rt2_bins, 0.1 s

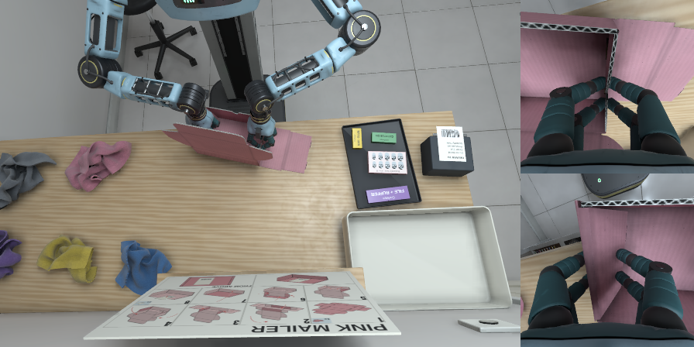R 390 -78 843, -2 -10 -99, 27 96 -11, 28, tips 18 -25 130, 19 19 130, -19 20 130, -19 -24 130. L 452 124 851, 21 -4 -98, 22 98 0, 0, tips 18 5 129, 19 -7 126, -19 -7 131, -19 5 129. Base. Camera 830 186 1793, -27 -7 -96, 3 100 -9

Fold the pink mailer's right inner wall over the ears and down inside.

0 128 128 128 130 126 128 228 128 130 128 128 126 127 128 126 128 128 129 127 128 128 128 128 128 128 255 128 128 128 128 128 128 128 128 128 128 128 128 128 128 128
